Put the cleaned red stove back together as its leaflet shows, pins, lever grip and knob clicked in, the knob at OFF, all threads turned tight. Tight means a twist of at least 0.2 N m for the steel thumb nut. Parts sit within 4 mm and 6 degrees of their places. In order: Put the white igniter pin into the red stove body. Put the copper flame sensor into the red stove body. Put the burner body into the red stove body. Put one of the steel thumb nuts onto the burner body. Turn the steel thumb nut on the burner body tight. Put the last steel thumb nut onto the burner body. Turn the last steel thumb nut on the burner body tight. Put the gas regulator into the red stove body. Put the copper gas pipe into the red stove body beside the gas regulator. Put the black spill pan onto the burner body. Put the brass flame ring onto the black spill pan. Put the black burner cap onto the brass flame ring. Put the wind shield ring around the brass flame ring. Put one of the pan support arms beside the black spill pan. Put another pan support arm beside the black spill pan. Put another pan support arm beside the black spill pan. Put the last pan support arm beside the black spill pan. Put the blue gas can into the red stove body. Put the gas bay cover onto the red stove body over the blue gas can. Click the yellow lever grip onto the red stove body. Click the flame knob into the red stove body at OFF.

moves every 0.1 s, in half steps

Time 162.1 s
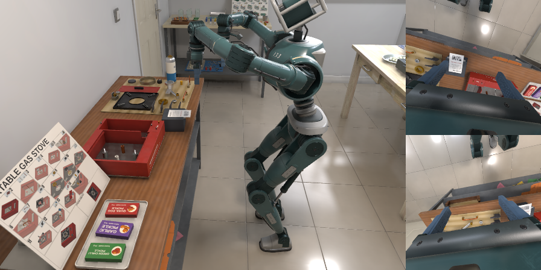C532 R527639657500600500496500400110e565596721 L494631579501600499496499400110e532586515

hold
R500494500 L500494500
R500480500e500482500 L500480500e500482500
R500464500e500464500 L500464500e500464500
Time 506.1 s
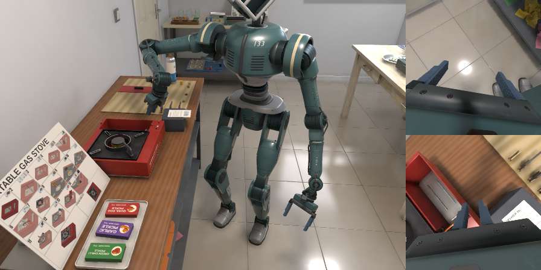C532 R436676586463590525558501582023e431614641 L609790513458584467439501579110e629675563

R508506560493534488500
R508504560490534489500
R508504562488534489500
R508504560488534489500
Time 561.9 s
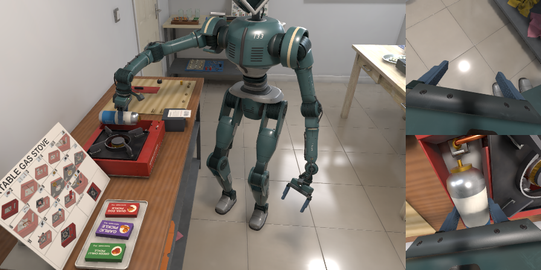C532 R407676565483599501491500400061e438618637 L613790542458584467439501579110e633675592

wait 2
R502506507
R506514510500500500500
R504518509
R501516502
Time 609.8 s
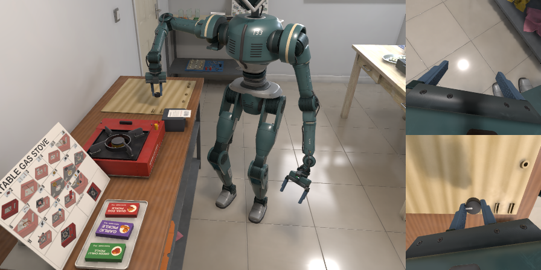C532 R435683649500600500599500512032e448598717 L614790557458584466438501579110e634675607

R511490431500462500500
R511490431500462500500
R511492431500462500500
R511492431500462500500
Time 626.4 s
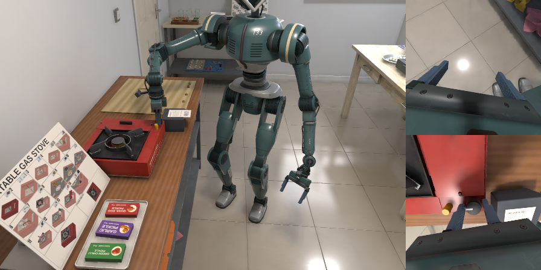C532 R448681570500600500491500600041e442621645 L614790557458584466438501579110e634675607

hold
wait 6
R500498500
R500496500
hold
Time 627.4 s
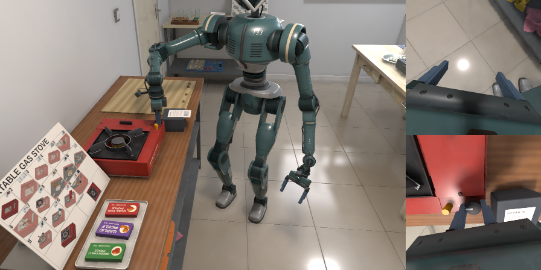C532 R448681570500600501491499600033e442621645 L614790557458584466438501579110e634675607

hold
R500496500500500500510
R500496500500500500509
hold
hold
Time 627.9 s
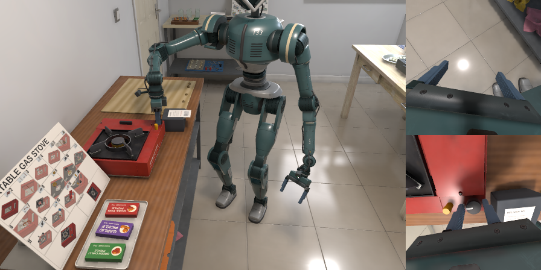C532 R448681570500600500491500600042e442621645 L614790557458584466438501579110e634675607

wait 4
R502502500
hold
hold
hold
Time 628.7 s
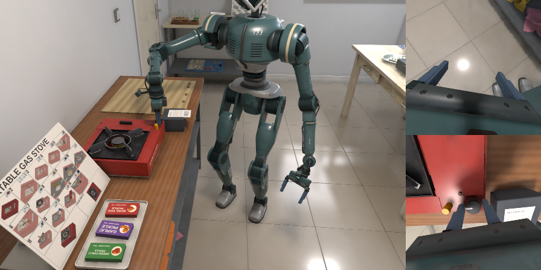C532 R448681570500600501491499600042e442621645 L614790557458584466438501579110e634675607

R500484500
R499464498500502500500
R492444490498512501500
R486434482498524501500
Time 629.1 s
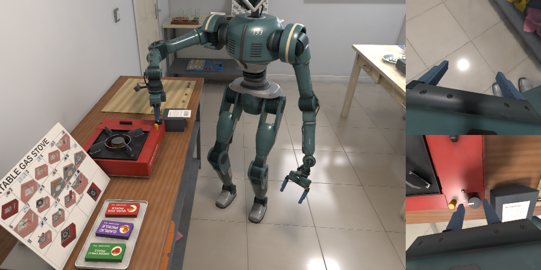C532 R447675569500600500494500600042e442618644 L614790557458584466438501579110e634675607

R480426474498534500500
R476424471498538500518
R476426471498540500500
R476426471500540502500e510458469
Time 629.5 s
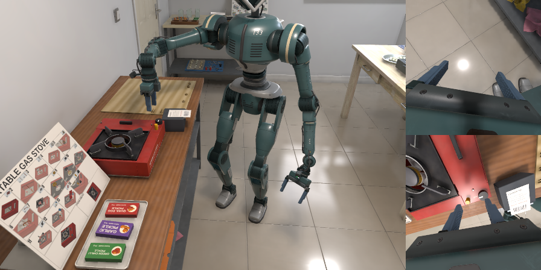C532 R443659563500600499520501598052e443612639 L614790557458584466438501579110e634675607

R476430471500536502500
R480438474498532501500
R489464487498520500500
R495488495
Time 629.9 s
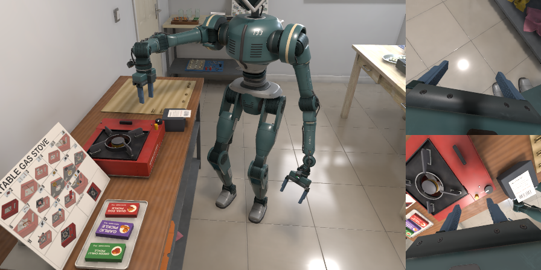C532 R439647559499600498542502591060e445605634 L614790557458585466438501579110e634675607

hold
R500500500
hold
hold
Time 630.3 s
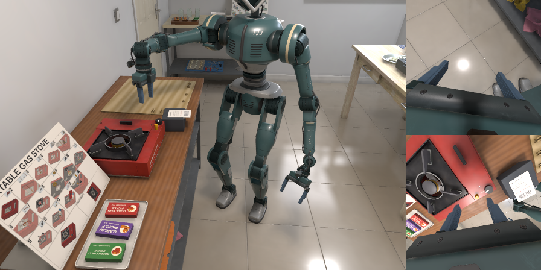C532 R439646558499600498542502591060e445605634 L614790557458584466438501579110e634675607

hold
hold
hold
hold
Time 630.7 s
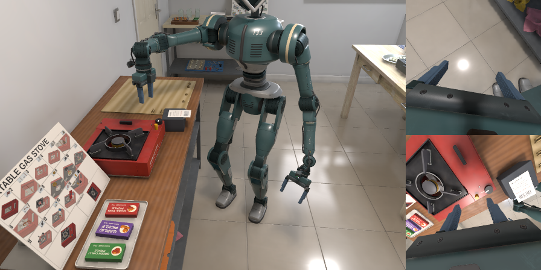C532 R439647558499600498542502591060e445605634 L614790557458584466438501579110e634675607

done
